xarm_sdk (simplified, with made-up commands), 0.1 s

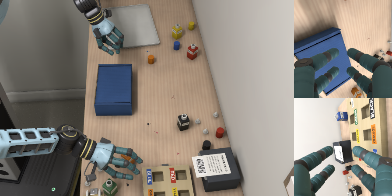R 610 -336 976, 90 -7 -43, -42 3 -91, 30, tips 19 -23 131, 19 23 131, -19 23 131, -19 -23 131. L 461 160 998, 46 -9 -88, 87 -16 47, 12, tips 19 14 131, 19 -14 131, -19 -14 131, -19 15 131. Base. Camera 715 -829 1903, -8 64 -77, 99 13 0
right.set_servo_cartesian([609.6, -336.3, 976.1, -115.2, -0.1, -94.5])
right.set_gripper_position(229)
right.move_thumb(18.6, -23.1, 131.3)
right.move_index(18.6, 23.2, 131.2)
right.move_middle(-18.6, 22.8, 131.0)
right.move_ring(-18.6, -22.9, 131.2)
left.set_servo_cartesian([461.3, 159.7, 998.4, 152.2, 0.1, 79.5])
left.set_gripper_position(94)
left.move_thumb(18.6, 14.4, 131.0)
left.move_index(18.6, -14.2, 131.2)
left.move_middle(-18.6, -14.4, 131.0)
left.move_ring(-18.6, 14.5, 131.2)
base.move(0.0, 0.0, 0.0)

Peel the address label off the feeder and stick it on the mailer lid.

right.set_servo_cartesian([610.0, -335.8, 975.8, -115.2, -0.1, -94.5])
right.move_thumb(18.6, -22.7, 131.3)
right.move_index(18.6, 22.7, 131.1)
right.move_middle(-18.6, 22.9, 130.9)
right.move_ring(-18.6, -22.8, 131.3)
left.set_servo_cartesian([461.8, 160.2, 998.0, 152.2, 0.1, 79.5])
left.set_gripper_position(93)
left.move_thumb(18.6, 14.5, 131.6)
left.move_index(18.6, -14.0, 131.2)
left.move_middle(-18.6, -14.6, 131.4)
left.move_ring(-18.6, 14.3, 131.4)
base.move(5.6, -52.0, 6.1)
